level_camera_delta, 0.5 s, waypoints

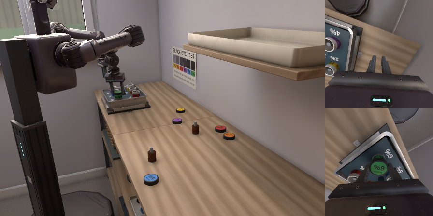R -305 471 1673, 3 98 17, -98 0 19, 53. L -445 440 1998, 0 100 0, -55 0 84, 15. Base. Camera 587, -2 33 94, 100 6 0

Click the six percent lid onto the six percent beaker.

R500510501500500500491 L500500500 B500500500
